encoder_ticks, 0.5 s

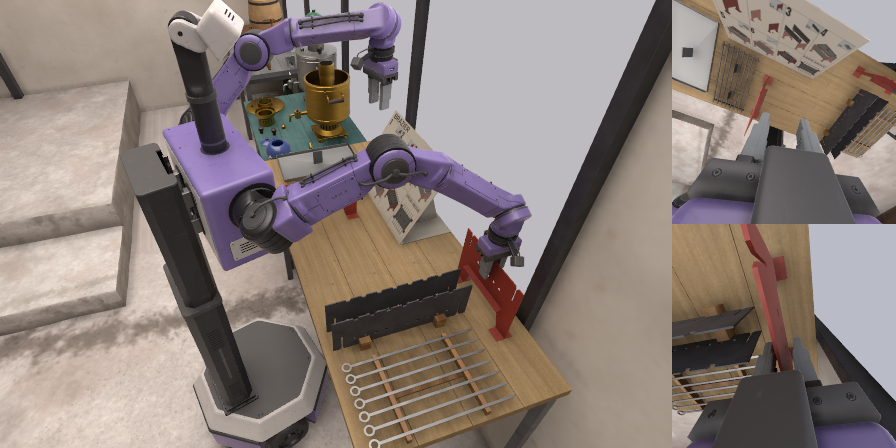R joints 123 16 -18 66 27 -65 -86, 579 -467 143, 0 0 -100, 97 -24 0, 26. L joints 146 -12 34 49 29 -117 73, 525 -11 459, 0 0 -100, 0 -100 0, 40. Torso joints 734. Base. Camera -134 -893 991, 37 64 -67, 85 -52 -3
3444,2230,1842,2799,2350,1303,1066,26,3704,1910,2439,2610,2381,713,2882,40,734,0,0,2048

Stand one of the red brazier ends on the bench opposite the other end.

3472,2226,1837,2810,2349,1285,1075,0,3710,1913,2439,2619,2379,718,2879,40,735,0,0,2048
